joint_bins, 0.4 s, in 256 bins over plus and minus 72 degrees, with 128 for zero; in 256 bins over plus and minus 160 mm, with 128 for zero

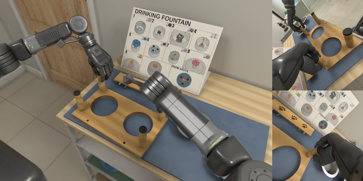R joints 86 46 -81 113 51 -78 66, 521 -161 103, 0 0 -100, 100 3 0, 19, tips 14 28 124, 21 63 125, 4 62 125, -13 57 121, -28 60 109. L joints 81 32 -67 69 108 -86 -68, 540 139 104, -1 0 -100, 22 97 0, 19, tips 16 -29 124, 21 -65 126, 4 -62 125, -13 -57 122, -27 -59 109. Torso joints 238. Base. Camera 64 -334 681, 59 37 -71, 51 -86 -2

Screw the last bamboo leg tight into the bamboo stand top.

128 119 129 125 124 106 155 11 129 131 127 128 126 128 128 128 128 128 127 128 128 128 128 131 117 127 110 129 109 99 12 128 126 128 128 129 128 128 128 128 128 128 128 128 128 128 128 128 128 128
